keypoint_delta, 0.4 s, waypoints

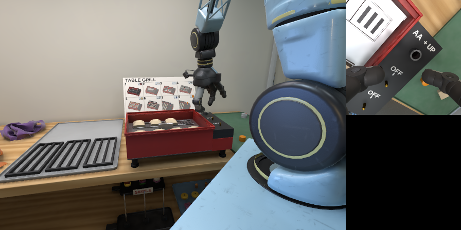R 146 202 769, 11 98 16, 59 -19 78, 52, tips 0 -38 161, 30 124 157, 0 37 163, -30 124 157. Base. Camera 372, 0 30 95, 100 0 0

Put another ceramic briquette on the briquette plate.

R638488534485497502519507450t500500500i500500501m500500500r500499501
